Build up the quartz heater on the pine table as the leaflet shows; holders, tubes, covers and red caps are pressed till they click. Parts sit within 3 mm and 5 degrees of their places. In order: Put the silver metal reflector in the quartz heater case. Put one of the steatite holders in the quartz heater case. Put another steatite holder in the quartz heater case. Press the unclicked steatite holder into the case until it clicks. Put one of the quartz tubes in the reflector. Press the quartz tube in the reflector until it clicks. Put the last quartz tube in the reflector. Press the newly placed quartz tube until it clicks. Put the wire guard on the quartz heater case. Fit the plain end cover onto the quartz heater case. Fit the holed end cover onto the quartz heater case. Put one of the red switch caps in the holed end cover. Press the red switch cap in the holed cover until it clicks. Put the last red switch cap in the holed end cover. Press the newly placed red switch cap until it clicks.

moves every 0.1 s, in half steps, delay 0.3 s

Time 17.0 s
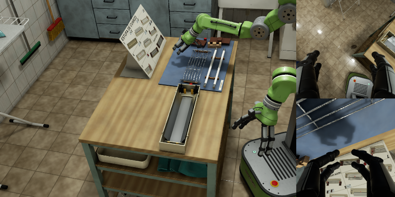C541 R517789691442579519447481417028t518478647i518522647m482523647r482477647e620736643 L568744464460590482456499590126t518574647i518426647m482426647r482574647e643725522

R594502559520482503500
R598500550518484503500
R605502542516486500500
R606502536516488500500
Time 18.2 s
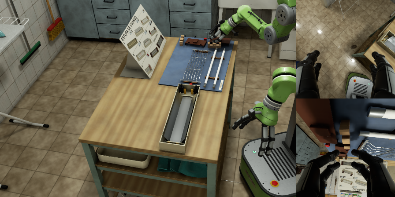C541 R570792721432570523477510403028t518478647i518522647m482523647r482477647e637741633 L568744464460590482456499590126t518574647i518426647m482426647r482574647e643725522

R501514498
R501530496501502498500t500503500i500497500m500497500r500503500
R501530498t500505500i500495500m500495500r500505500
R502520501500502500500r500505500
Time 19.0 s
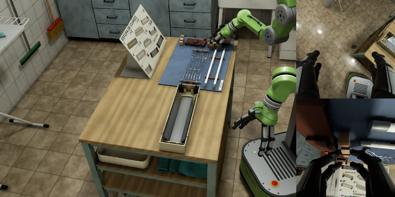C541 R571799721433570524475510404020t518482647i518518647m482518647r482482647e637742633 L568744464460590482456499590126t518574647i518426647m482426647r482574647e643725522

Rt500512494i500482492m500484493r500517492
Rt500517492i500475488m500478489r500522489
Rm500484492r500516492
Rt500517492i500475488m500486493r500514493
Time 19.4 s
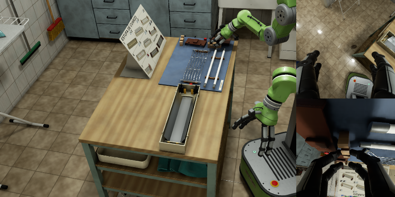C541 R571799720433570524475510404016t518484647i518517647m482512645r482488645e637742633 L568744464460590482456499590126t518574647i518426647m482426647r482574647e643725522

R502496501i500475489
R502476501
R500448500
R493420496
R480406490
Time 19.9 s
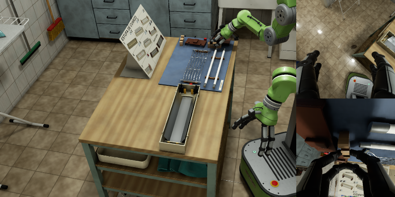C541 R571799720433570524475510404014t518485646i518516646m482506642r482495642e637742633 L568744464460590482456499590126t518574647i518426647m482426647r482574647e643725522

R452414478500500500500
R426436467501502498500
R407464460
R400484456
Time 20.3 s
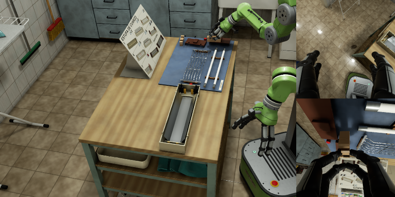C541 R569784719433570525475510404014t518485646i518516646m482506642r482495642e637739632 L568744464460590482456499590126t518574647i518426647m482426647r482574647e643725522

R402496448501502498500
R406498441
R413498432501502498500
R419498426
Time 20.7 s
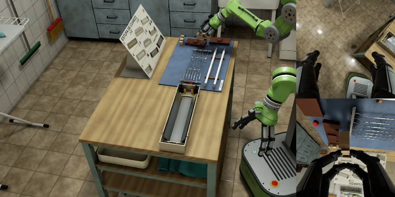C541 R547775710435571526474511404014t518486646i518516646m482506642r482495642e636738634 L568744464460590482456499590126t518574647i518426647m482426647r482574647e643725522

R426496417501502498500
R433496411
R446496404501502498500
R458498397501502498500
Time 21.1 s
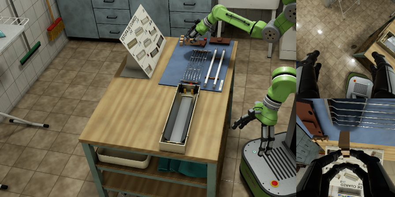C541 R529776695437573528472512405014t518486646i518516646m482506642r482495642e632738636 L568744464460590482456499590126t518574647i518426647m482426647r482574647e643725522

R467496393501502498500
R479496390501502498500
R487498389
R494500388499502498500
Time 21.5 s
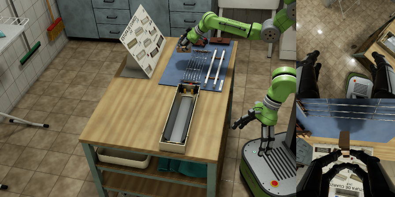C541 R517775674439573530470514406014t518486646i518516646m482506642r482495642e630737636 L568744464460590482456499590126t518574647i518426647m482426647r482574647e643725522

R500498388499502498500
R504498389499502498500
R508498390499502498500
R512498389499502496500
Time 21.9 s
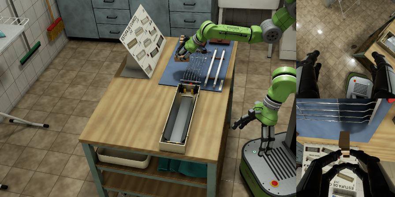C541 R515775650441574532469515406014t518486646i518516646m482506642r482495642e628736634 L568744464460590482456499590126t518574647i518426647m482426647r482574647e643725522

R515498388
R515504392499502498500
R513526410499502498500
R512548435
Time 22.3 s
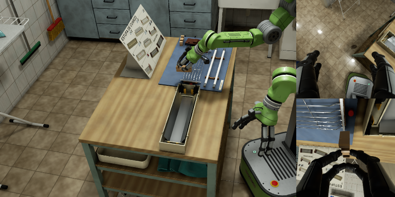C541 R517775626443575533467516407014t518486646i518516646m482506642r482495642e625735630 L568744464460590482456499590126t518574647i518426647m482426647r482574647e643725522

R507558467
R503556490
R501534502
hold
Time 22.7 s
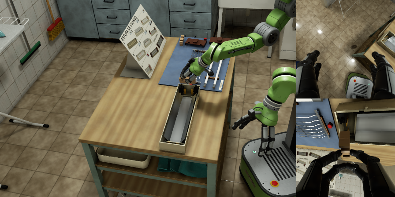C541 R519782608444575534466517407014t518486646i518516646m482506642r482495642e621736625 L568744464460590482456499590126t518574647i518426647m482426647r482574647e643725522

hold
hold
R501508502496496499500
R501518502494492500500t500516493i500474487
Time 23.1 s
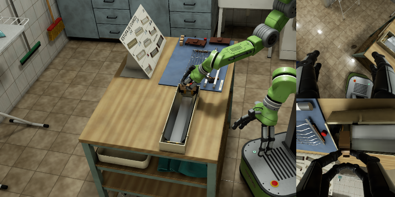C541 R519788608444576534466516407014t518486646i518516646m482506642r482495642e621737625 L568744464460590482456499590126t518574647i518426647m482426647r482574647e643725522

R503528505
R504534507
R502532507
R501524504
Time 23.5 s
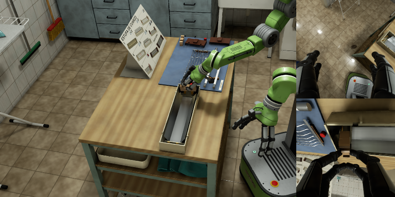C541 R519791608443577530469514406014t518486646i518516646m482506642r482495642e623738627 L568744464460590482456499590126t518574647i518426647m482426647r482574647e643725522

R497512503
R497504503499500502500
R501500502502500507500
R506502500503500513500
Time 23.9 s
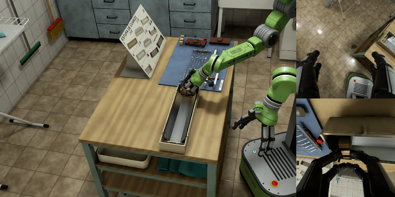C541 R519797609443577530470514406014t518486646i518516646m482506642r482495642e622739627 L568744464460590482456499590126t518574647i518426647m482426647r482574647e643725522

R509504498504500514500
R508508500503500511500
R506518500
R506524502
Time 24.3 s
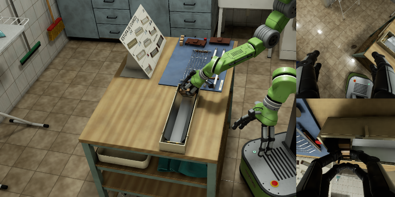C541 R519798609439573531469513406014t519486646i518516646m482506642r482495642e624739627 L568744464460590482456499590126t518574647i518426647m482426647r482574647e643725522

R505522504
hold
hold
hold
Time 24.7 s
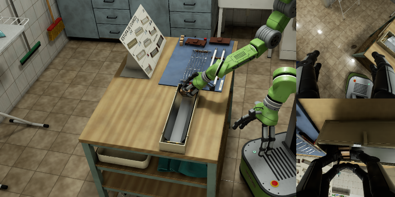C541 R519799609435569532468513406014t518485646i518515646m482506642r482495642e625740627 L569744464460590482456498590126t518574647i518426647m482426647r482574647e643725522

R505502505t501512495i500480491m500489495r500510495
R505492504t500504499i500493498m500496499r500504499
R505490504t500499500i500501500m500501500r500499500
R504492501t500499500m500501500r500499500
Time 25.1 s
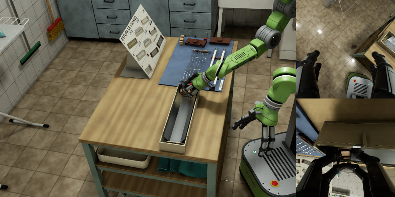C541 R519799609436570532468513406014t518485646i518516646m482506643r482495642e625740627 L568744464460590482456498590126t518574647i518426647m482426647r482574647e643725522

R504492501t500498499i500500499m500501499r500499499
R504494501
R502494501499498502500
R500494500498498501500
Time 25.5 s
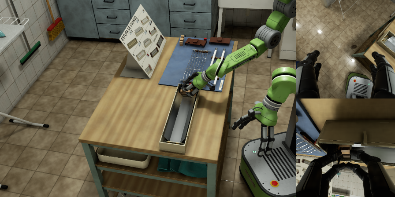C541 R520798609436570532468513406018t518484646i518518647m482508643r482493643e625740628 L568744464460590482456499590126t518574647i518426647m482426647r482574647e643725522

R501492502492494500500t500501500m500503501r500497501
R501486504489492501500t500500501i500499500m500505504r500494504
R503484505491492504500t500502501i500497501m500503504r500496504
R503486503493496502500t500503501
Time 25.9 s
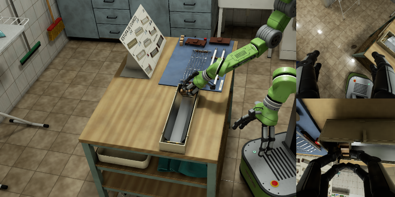C541 R520797608435570530469512406018t518483645i518517646m482508642r482493642e626740628 L568744464460590482456499590126t518574647i518426647m482426647r482574647e643725522

R501490502t500504500i500496500m500497501r500502501
Rt500505500i500495500
R502502501t500503500i500497500m500499500r500500501
R503506503t500507497i500489495m500489495r500511495
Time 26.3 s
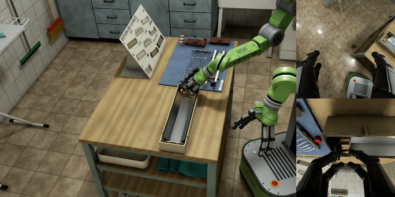C541 R520794609433571523473505404014t518485646i518515647m482512646r482488646e629740631 L568744464460590482456499590126t518574647i518426647m482426647r482574647e643725522

R503508503t500501500i500498500m500499500r500501500
R503510505t500505498i500492497m500492497r500509497
R503514505t500510495i500485493m500484492r500516492
R503518505500498500500t500499501i500502501m500503501r500498501
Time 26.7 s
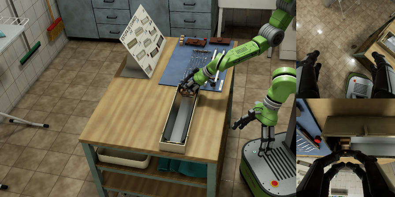C541 R520795609433571523473506404000t518492645i518507644m482506645r482493645e630740631 L568744464460590482456499590126t518574647i518426647m482426647r482574647e643725522

R505524504i500506503
R507530504i500507504r500496501
R507532506t501498501i500502502m500498499r500502499
Rt501502500i500497500m500492497r500508497
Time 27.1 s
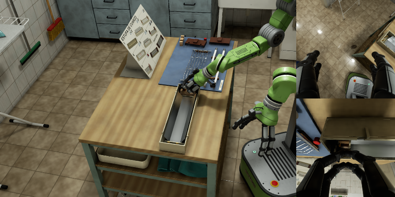C541 R520797609432570522474505404000t518493645i518505643m482507646r482493646e630740631 L568744464460590482456498590126t518574647i518426647m482426647r482574647e643725522

Rt501506498i500493497m500487494r500513494
Rt501507497i500491496m500487494r500513494
R508530508i500492497r500511495
R506516508t501506498m500489495
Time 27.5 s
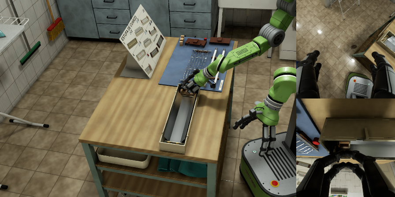C541 R520797609432570522474505404000t518492645i518504643m482506645r482494645e629740631 L569744464460590482456498590126t518574647i518426647m482426647r482574647e643725522

R506500510i500491497m500488495r500512495
R506478510
R503458513500502500500i500491496m500489495r500511495
R497446534496510499500t500501499i500498498m500496497r500504497
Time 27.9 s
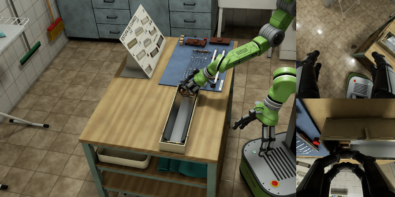C541 R520797609433571522474505404000t518493645i518505644m482506645r482494645e629740631 L568744464460590482456498590126t518574647i518426647m482426647r482574647e643725522

R492452564495520496500t500492501i500509501m500508500r500492500
R488470588493526494500t500486501i500517502m500516501r500484501
R487488600491530493500t500486502i500517503m500516502r500484502
R491498606491532493500
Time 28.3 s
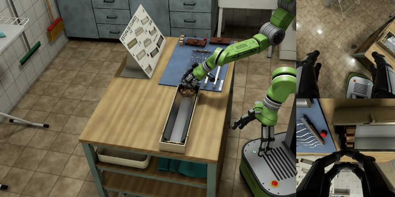C541 R520788615435572524470504405000t518492645i518505644m482506645r482494645e631739632 L568744464460590482456499590126t518574647i518426647m482426647r482574647e643725522

R495498607493532494500i500505501
R503498609495532496500t500499500
R508498606497532497500
R510498605497534497500
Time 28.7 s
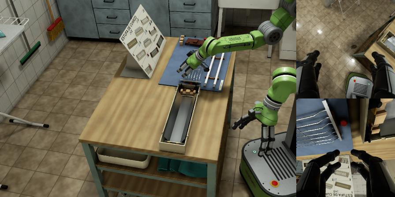C541 R517786636445577532450500413028t518478647i518522647m482522647r482478647e628737632 L568744464460590482456499590126t518574647i518426647m482426647r482574647e643725522

R510496605496534499500
R510498607498534499500
R510498607500534500500
R512500605502534501500
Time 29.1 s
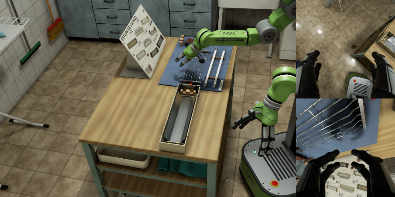C541 R519786659455579541431498428029t518477647i518522647m482523647r482478647e624737634 L568744464460590482456499590126t518574647i518426647m482426647r482574647e643725522

R512498605502534501500
R510498607504534501500
R508498606503534503500
R506498605505532504500
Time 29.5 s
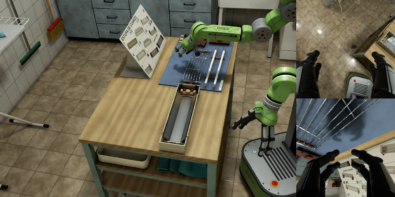C541 R521786682467580550415498447029t518477647i518522647m482523647r482477647e619736637 L568744464460590482456499590126t518574647i518426647m482426647r482574647e643725522

R504498605505532504500
R502498604507532504500
R502498604509532507500
R502498604509532507500
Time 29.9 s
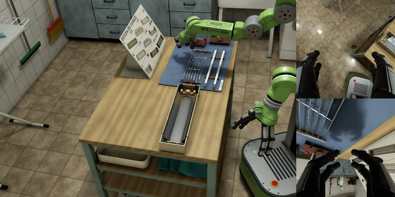C541 R522786705479578559405497469029t518477647i518522647m482523647r482477647e610734643 L568744464460590482456499590126t518574647i518426647m482426647r482574647e643725522

R502498604510532507500
R503502602510530507500
R503510592510526507500
R500526558507516506500
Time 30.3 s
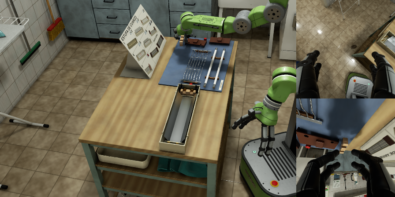C541 R523786731493573567400494495029t518477647i518522647m482523647r482477647e596729654 L568744464460590482456499590126t518574647i518426647m482426647r482574647e643725522

R500538521503506503500
R502528501
hold
hold
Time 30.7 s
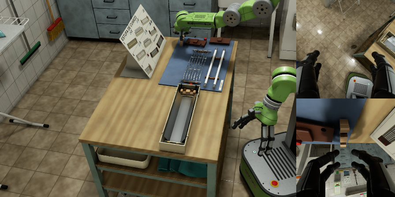C541 R524791745500570571401491509029t518477647i518522647m482523647r482477647e588724663 L568744465460590482456499590126t518574647i518426647m482426647r482574647e643725522

hold
hold
hold
R501498498
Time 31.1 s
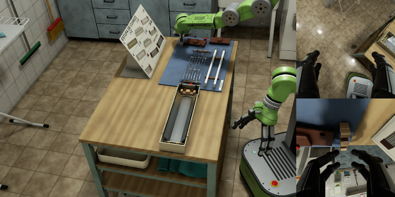C541 R524793744499570571401491508029t518477647i518522647m482523647r482477647e587724663 L568744465460590482456499590126t518574647i518426647m482426647r482574647e643725522

R499498498
hold
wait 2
R506514500499502502500
R508530500t500504500i500497500m500497500r500503500
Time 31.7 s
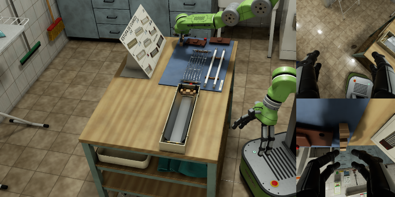C541 R523793744499570571401491508029t518477647i518522647m482523647r482477647e587724663 L568744465460590482456499590126t518574647i518426647m482426647r482574647e643725522

R506530500t500506500i500494500m500495500r500505500
R502518499m500495500r500505500
R501508498t500506500i500494500m500495500r500505500
Ri500495500m500495500r500505500
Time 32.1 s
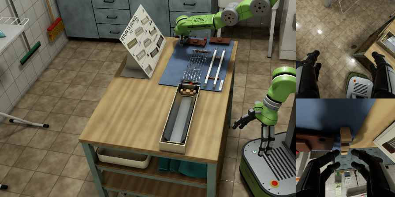C541 R524797744499570571401490509026t518479647i518521647m482522647r482479647e586724663 L568744465460590482456499590126t518574647i518426647m482426647r482574647e643725522

R502498499t500504498i500495498m500496498r500504498
Rt500510496i500486494m500488495r500512495
Rt500516493i500477489m500481491r500519491
Rt500517492i500475488m500481491r500519491
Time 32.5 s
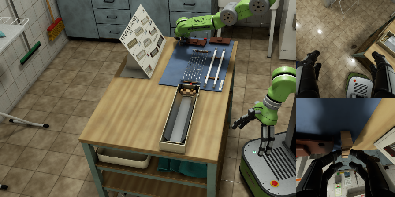C541 R524799744499570571401490509017t518484647i518517647m482515646r482485646e585723664 L568744464460590482456499590126t518574647i518426647m482426647r482574647e643725522

R502498499t500518492i500474488m500486493r500514493
hold
hold
hold
